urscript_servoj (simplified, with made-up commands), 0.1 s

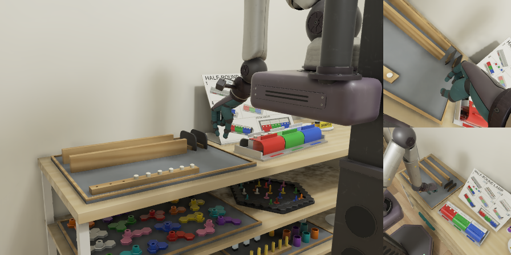R joints 3 48 2 134 -4 -39 -2, 424 17 103, 0 0 -100, 100 6 0, 10, tips 15 29 124, 15 65 125, 6 44 74, -10 40 66, -21 39 59. Torso joints 772. Base. Camera -440 708 369, 81 -54 -22, -55 -83 1
servoj([0.0513, 0.8397, 0.0280, 2.3312, -0.0645, -0.6758, -0.0329])
rq_move(228)
set_thumb([0.015, 0.029, 0.124])
set_index([0.015, 0.065, 0.125])
set_middle([0.006, 0.044, 0.074])
set_ring([-0.010, 0.040, 0.066])
set_little([-0.021, 0.039, 0.059])
set_torso([0.772])
set_base([0.000, 0.000, 0.0000])

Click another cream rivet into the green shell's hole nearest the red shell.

servoj([-0.2214, 0.8405, 0.0634, 2.3307, 0.2700, -0.6869, -0.0588])
set_base([0.000, 0.000, 0.0001])
